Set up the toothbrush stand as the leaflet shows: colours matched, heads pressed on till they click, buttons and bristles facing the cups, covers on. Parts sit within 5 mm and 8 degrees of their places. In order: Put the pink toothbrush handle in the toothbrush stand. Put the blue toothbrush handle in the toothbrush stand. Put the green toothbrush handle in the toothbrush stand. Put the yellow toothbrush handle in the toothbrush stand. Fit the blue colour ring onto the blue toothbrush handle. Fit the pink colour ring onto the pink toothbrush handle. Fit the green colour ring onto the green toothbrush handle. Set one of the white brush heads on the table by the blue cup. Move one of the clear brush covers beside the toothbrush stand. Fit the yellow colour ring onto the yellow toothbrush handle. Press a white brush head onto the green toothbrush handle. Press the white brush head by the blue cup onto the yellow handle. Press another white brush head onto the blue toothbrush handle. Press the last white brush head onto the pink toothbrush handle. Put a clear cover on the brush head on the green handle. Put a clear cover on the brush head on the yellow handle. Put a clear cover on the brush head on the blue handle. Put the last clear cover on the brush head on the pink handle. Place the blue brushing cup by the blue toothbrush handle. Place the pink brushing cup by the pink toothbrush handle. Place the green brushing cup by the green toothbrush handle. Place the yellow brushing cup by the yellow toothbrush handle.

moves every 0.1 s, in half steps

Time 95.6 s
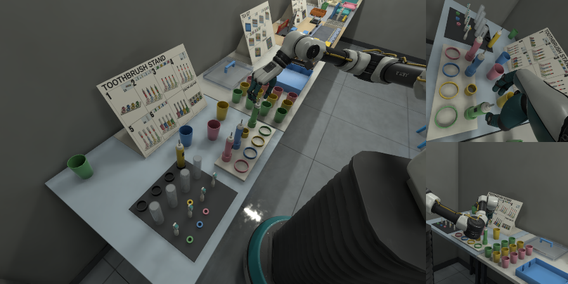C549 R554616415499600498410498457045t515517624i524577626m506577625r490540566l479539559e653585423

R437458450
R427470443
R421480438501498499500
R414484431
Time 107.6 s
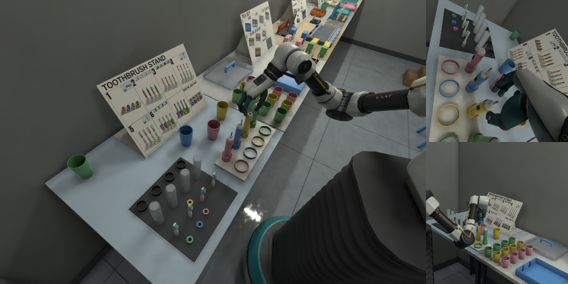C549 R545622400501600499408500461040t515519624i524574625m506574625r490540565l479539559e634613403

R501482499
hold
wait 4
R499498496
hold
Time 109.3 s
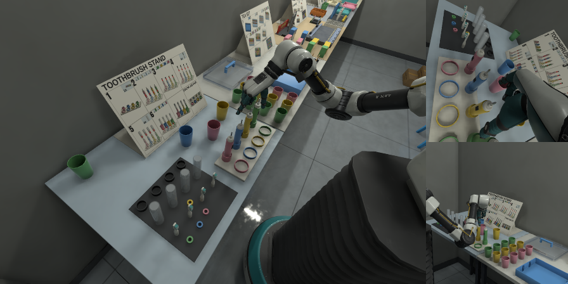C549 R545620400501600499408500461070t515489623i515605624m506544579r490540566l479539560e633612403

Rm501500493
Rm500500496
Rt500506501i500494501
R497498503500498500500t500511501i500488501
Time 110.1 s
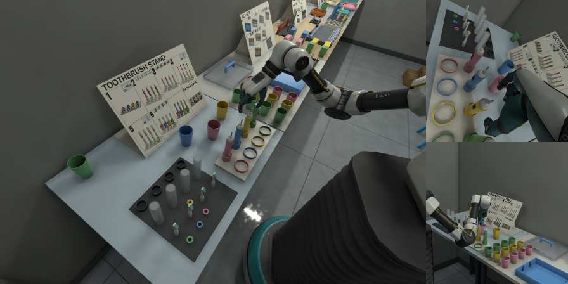C549 R543621402500600499410500457040t515509619i515584620m506544574r490540566l479539560e633612404

R490502510501490501500t501509486i501490485
R487504510503488500500t501511491i502491491
R486504512504488501500t500507498i500498500
R486504512503486503500t500503499i501496498m500500499l500501499
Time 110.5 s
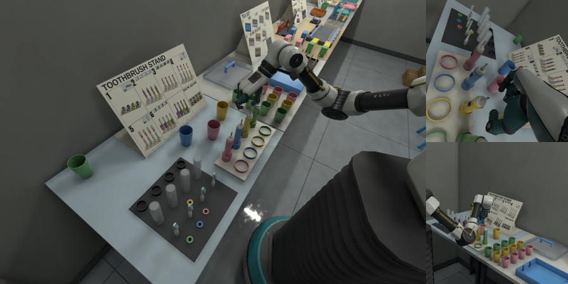C549 R541622405499600501413500451024t516521607i516575610m506544574r490540566l479539560e629612403

R488506513503486503500t500502499i500495499m501500500l500501500
R486506512503486503500m500500501
R485506510504486501500t500502500i500497500m500500501
R483504509504486501500t500502500
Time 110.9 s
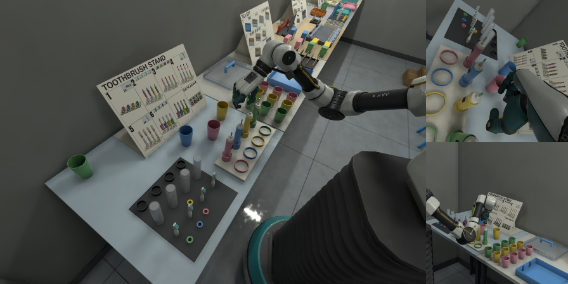C549 R538624407498600502417500444020t516522606i517570608m506544575r490540566l478540559e626611402

R485506507504486501500t500499500i500499500
R483506506503486503500t501503499i501495499m500500498r500500499l501500499
R485506505503486503500t500499500i500499500m500500499r500500501l501500500
R483504503503486503500t500503499i500498499m500500499r500500499l500500499
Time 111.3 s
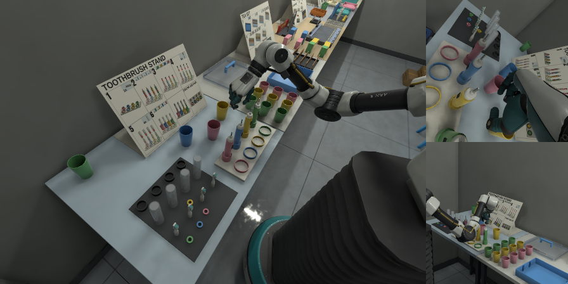C549 R535626409496600504424500436017t517524606i517567607m506544573r490540566l479540559e621611400

R483504500503486503500t500500501i499503500m500500501r500500501l500499501
R482504499503486503500
R483506497503486503500i500502501l500500501
R482506496503486503500
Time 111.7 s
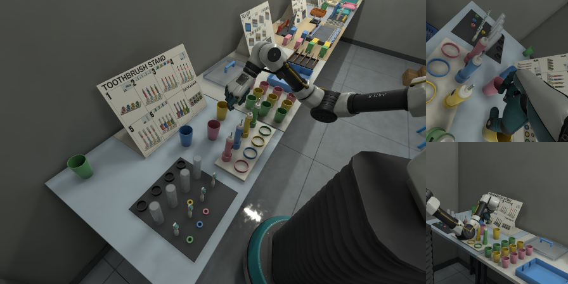C549 R531627409495600505429500430017t517524607i517570607m506544574r490540566l479539560e615611398

R482506496503486503500
R480504495503486503500
R481504493503486503500
R481504490503486503500
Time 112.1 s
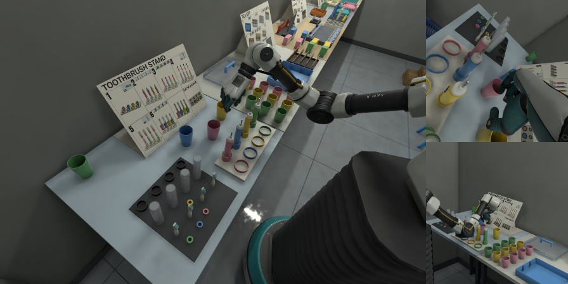C549 R527629409492600506437500423017t517524607i517570608m506544574r490540566l478539560e610610395

R481506490503486503500
R484504490501488501500
R487502490501490501500
R489500492501492501500
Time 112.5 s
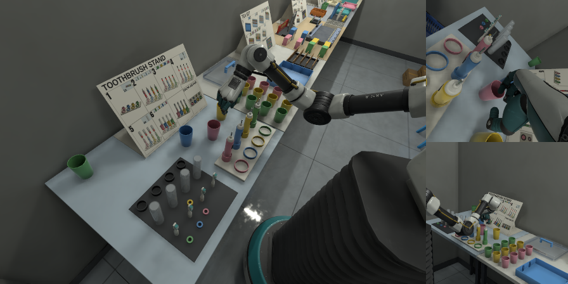C549 R524630407491599506442500418017t517524607i517570608m506544574r490540566l478539560e606609392

R489500492501494501500
R489502492501494501500
R491502492501494501500
hold
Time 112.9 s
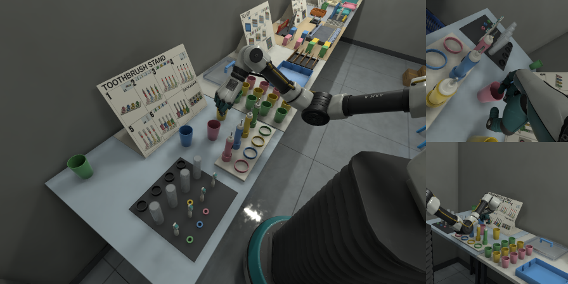C549 R522631406490599507446500416017t517524607i517570608m506544574r490540566l478539560e603608390

R499496496
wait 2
B500500501
B497503509
B493508522
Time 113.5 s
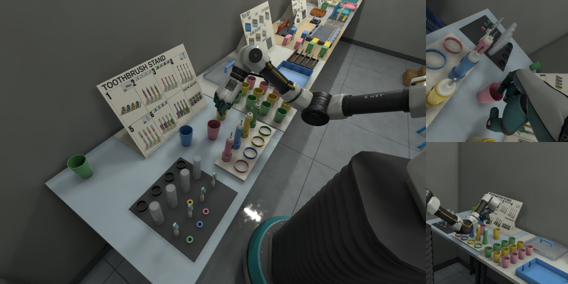C549 R521632405490599506447500415017t517524607i517570608m506544574r490540566l478539560e602608389

B489514537
B485518551
B481522563
B478525571
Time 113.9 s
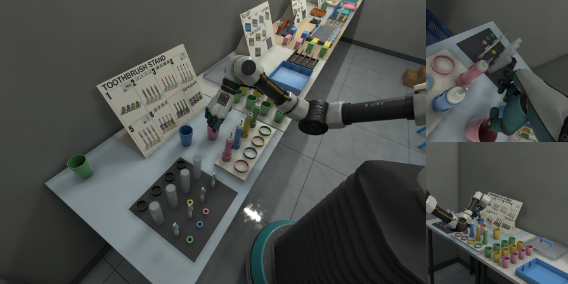C549 R512631380489599505459500409017t517524607i517570608m506544574r490540566l478539560e595608375

B476527575
B476527577
B476526576
B478524570
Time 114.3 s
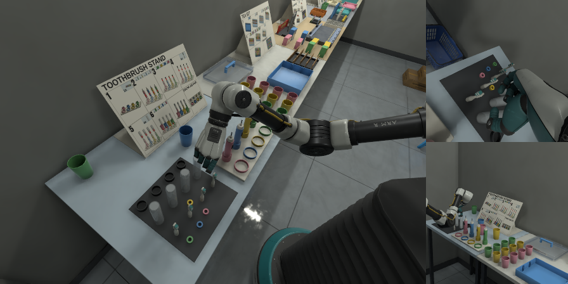C549 R506631337488599503479500402017t517524607i517570608m506544574r490540566l478539560e587608351

B481522562
B485518550
B489513536
B494507522
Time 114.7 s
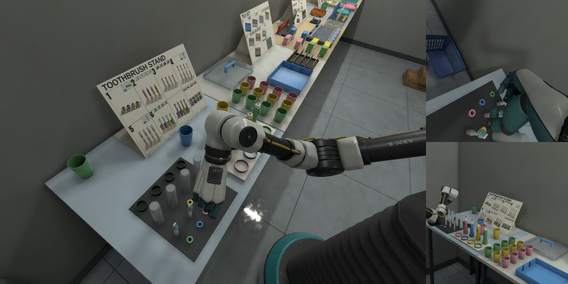C549 R507631308488599501494500400017t517524607i517570608m506544574r490540566l478539560e585608334

hold
hold
hold
hold
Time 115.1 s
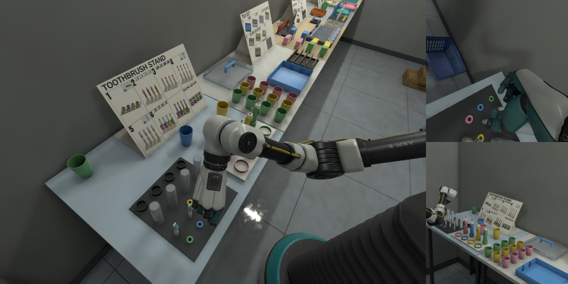C549 R506632306488599501496500400017t517524607i517570608m506544574r490540566l478539560e585608332

hold
hold
hold
hold
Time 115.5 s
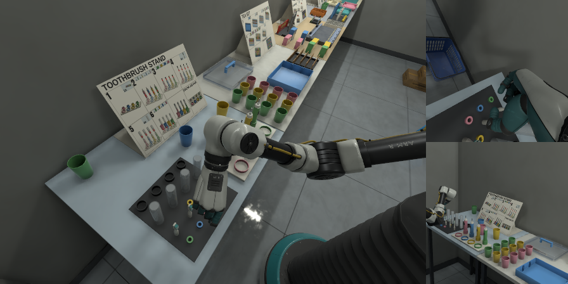C549 R507631306488599501496500400017t517524607i517570608m506544574r490540566l478539560e585608332

hold
hold
hold
R497512497501496502500
